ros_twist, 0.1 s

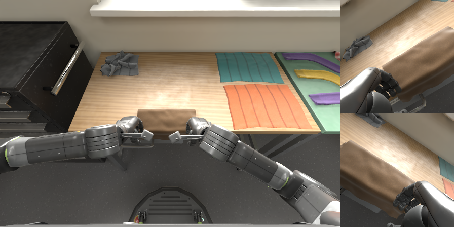R 348 -74 809, 0 13 -99, 100 -1 0, 34, tips 15 23 125, 21 71 126, 4 71 125, -12 72 122, -27 74 109. L 353 119 808, 0 -14 -99, -100 0 0, 34, tips 15 -23 124, 21 -71 125, 4 -72 125, -13 -72 122, -27 -74 110. Base. Head 0 52. Camera 99 1 1336, 56 0 -83, 0 -100 0

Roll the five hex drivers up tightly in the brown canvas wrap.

right_twist: {linear: {x: 0.033, y: 0.002, z: 0.056}, angular: {x: 0.00, y: 0.00, z: 0.00}}
right_gripper: {position: 0.062}
right_thumb: {thumb_x: -0.001, thumb_y: -0.057, thumb_z: 0.000}
right_index: {index_x: 0.000, index_y: 0.059, index_z: 0.000}
right_middle: {middle_x: -0.005, middle_y: 0.058, middle_z: 0.000}
right_ring: {ring_x: 0.000, ring_y: 0.071, ring_z: 0.001}
right_little: {little_x: -0.001, little_y: 0.062, little_z: 0.001}
left_twist: {linear: {x: 0.034, y: -0.010, z: 0.053}, angular: {x: 0.00, y: 0.00, z: 0.00}}
left_gripper: {position: 0.064}
left_thumb: {thumb_x: 0.000, thumb_y: 0.058, thumb_z: 0.000}
left_index: {index_x: 0.000, index_y: -0.051, index_z: 0.001}
left_middle: {middle_x: 0.000, middle_y: -0.056, middle_z: 0.001}
left_ring: {ring_x: 0.000, ring_y: -0.056, ring_z: 0.001}
left_little: {little_x: -0.001, little_y: -0.057, little_z: -0.009}
cmd_vel: {linear: {x: 0.000, y: 0.000}, angular: {z: 0.00}}
head: {pan: 0.00, tilt: 0.00}
